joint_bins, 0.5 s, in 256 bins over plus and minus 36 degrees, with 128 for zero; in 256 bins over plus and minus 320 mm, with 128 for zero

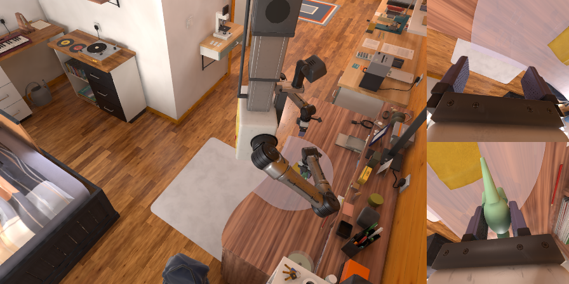R joints 61 26 -94 122 52 -98 47, 354 -67 901, 14 -12 -98, 75 -63 18, 39. L joints 46 64 -69 125 63 -84 51, 375 294 914, 0 0 -100, -15 -99 0, 92. Torso joints 401. Base. Camera -159 -1001 2229, -4 65 -76, 100 7 1

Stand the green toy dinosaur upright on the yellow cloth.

116 79 123 73 120 138 118 101 128 128 128 128 128 128 128 251 128 128 128 128
